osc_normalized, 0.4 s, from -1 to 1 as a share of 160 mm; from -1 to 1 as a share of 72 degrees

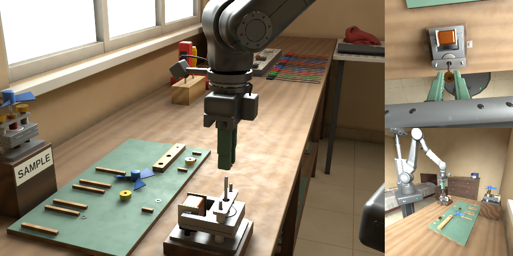R 350 285 174, 0 0 -100, 34 -94 0, 17. Base. Camera -18 809 466, 61 -72 -35, -76 -65 0

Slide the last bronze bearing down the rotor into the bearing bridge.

[0.000, 0.000, -0.068, 0.000, 0.000, 0.000, 1.00, 0.000, 0.000, 0.000]
